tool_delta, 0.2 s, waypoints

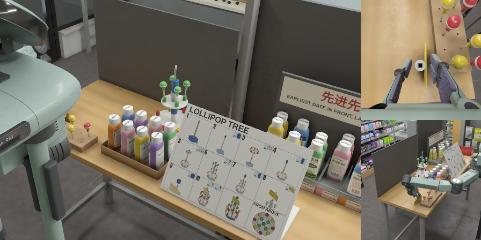R -452 887 1422, 40 87 -30, -61 0 -80, 44. Base. Camera 946, 2 55 83, 100 -4 0

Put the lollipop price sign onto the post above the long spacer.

R492500514500500500500 B500500500
